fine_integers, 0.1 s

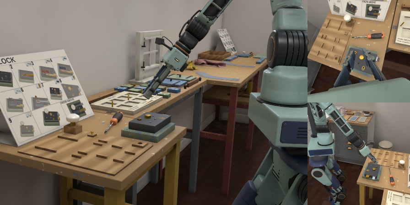R 419 -268 144, 58 6 -81, 10 -100 0, 30. Base. Camera 410 1008 429, -1 -97 -25, -100 0 4
41908,-26752,14445,-29582,-1436,-9540,2976,0,0,0

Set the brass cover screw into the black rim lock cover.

42640,-26914,14342,-29572,-846,-9651,2977,1,1,0
